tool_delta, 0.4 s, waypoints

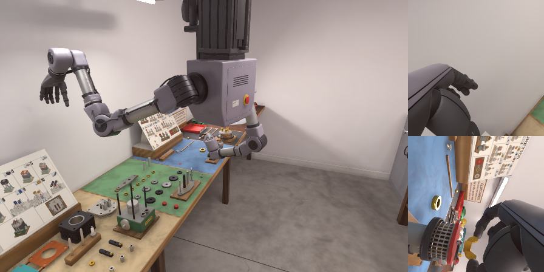R 73 655 1637, 55 41 73, -73 -19 66, 18, tips 15 23 108, 23 68 109, 5 44 67, -12 41 60, -27 39 54. L -646 248 1106, 0 100 0, 80 0 -60, 96, tips 15 12 123, 26 -105 124, 5 -106 125, -16 -106 122, -40 -102 103. Base. Camera 1618, 0 35 94, 100 0 0

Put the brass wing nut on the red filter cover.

R507502501500500500485t501504499i500497499m500500500r500500500l500499501 B500500500
